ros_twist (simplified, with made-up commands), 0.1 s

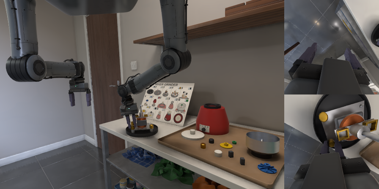R 356 -65 58, 7 -12 -99, 3 -99 13, 22. L 381 234 189, 0 0 -100, -15 -99 0, 94. Base. Camera -559 -178 365, 99 5 -14, 5 -100 -5

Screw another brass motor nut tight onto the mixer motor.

right_twist: {linear: {x: -0.001, y: 0.004, z: -0.003}, angular: {x: 0.11, y: -0.26, z: -2.08}}
right_gripper: {position: 0.016}
left_twist: {linear: {x: 0.000, y: 0.000, z: 0.000}, angular: {x: 0.00, y: 0.00, z: 0.00}}
left_gripper: {position: 0.094}
cmd_vel: {linear: {x: 0.000, y: 0.000}, angular: {z: 0.00}}
